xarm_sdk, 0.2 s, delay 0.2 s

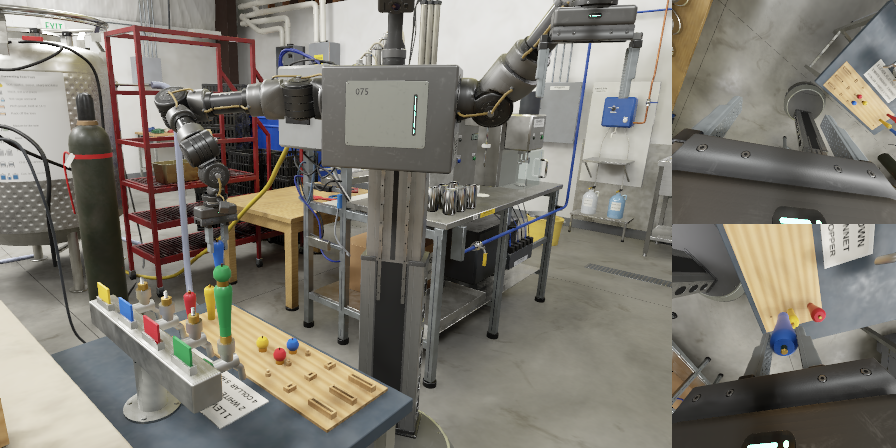R 255 -443 241, 1 0 -100, 88 -48 1, 33. L 492 397 671, 0 0 -100, 0 -100 0, 110. Base. Camera 1350 267 655, -92 -30 -26, -31 95 1
right.set_servo_cartesian([254.8, -443.5, 241.1, 179.7, -0.3, 61.5])
right.set_gripper_position(253)
left.set_servo_cartesian([492.2, 396.7, 671.3, -180.0, -0.1, 0.0])
left.set_gripper_position(850)
base.move(0.0, 0.0, 0.0)

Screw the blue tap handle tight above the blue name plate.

right.set_servo_cartesian([360.6, -426.8, 293.4, 179.8, 0.0, 78.1])
right.set_gripper_position(176)
left.set_servo_cartesian([493.2, 396.9, 671.0, -180.0, 0.0, 0.0])
base.move(0.1, 0.0, 0.0)
